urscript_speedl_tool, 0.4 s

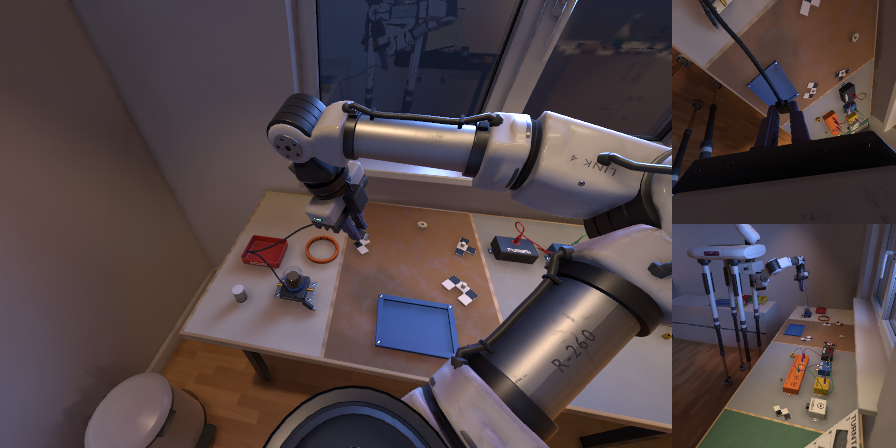R 40 347 345, 38 92 12, 47 -30 83, 16. Base. Head 10 44. Camera 1409, 0 70 72, 100 0 0

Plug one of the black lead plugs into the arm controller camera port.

speedl(in_tool([0.000, 0.000, 0.000, 0.00, 0.00, 0.00]), a=5)
rq_move(254)
set_base([-0.013, -0.071, 0.000])
set_head([0.00, 0.00])
